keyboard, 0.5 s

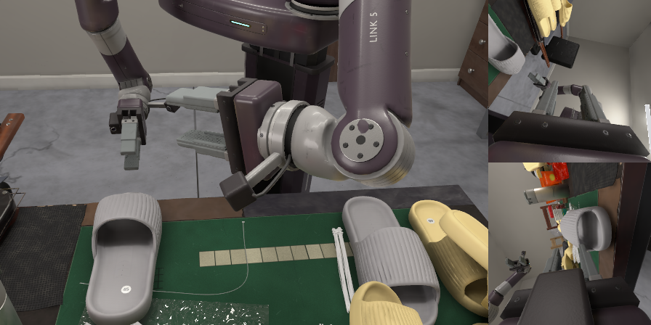R -210 504 674, 12 23 -97, -3 97 23, 36. L -59 261 428, -81 22 54, -18 -98 11, 44. Camera 1349, 2 60 80, 100 -4 0

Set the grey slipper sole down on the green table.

R> r44 w6 i2
